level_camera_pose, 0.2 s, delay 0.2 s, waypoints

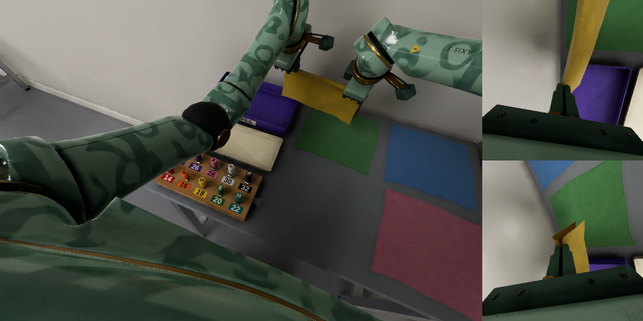R 316 378 446, 33 84 44, -50 55 -67, 3. L 163 382 563, 32 84 43, -51 54 -68, 2. Base. Camera 578, 0 86 52, 100 0 0
R579595362533584544450555433003 L541595391532584543449554432002 B500500500

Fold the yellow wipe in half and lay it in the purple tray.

R579595362534584543450555433000 L540596391532585542449553432000 B524513536
